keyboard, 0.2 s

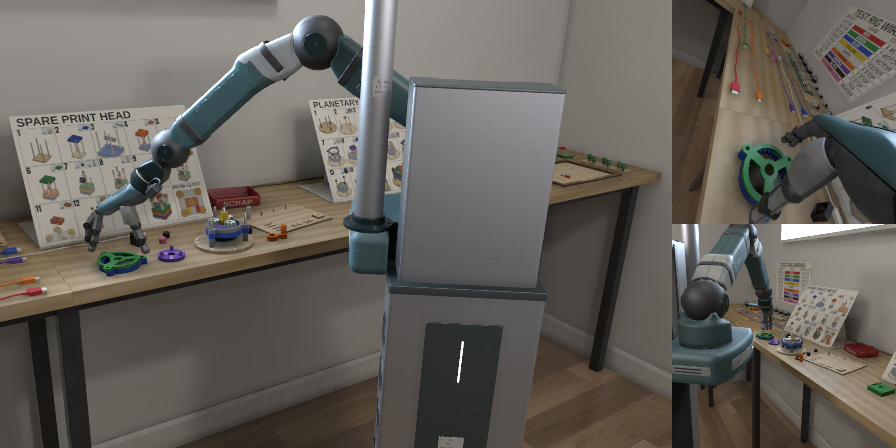R -426 513 1281, 0 100 0, -100 0 8, 96, tips 15 -10 124, 23 99 126, 7 103 125. Base. Camera 558, 1 33 94, 100 -4 0

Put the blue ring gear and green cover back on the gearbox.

> a2 f13 s1 k1
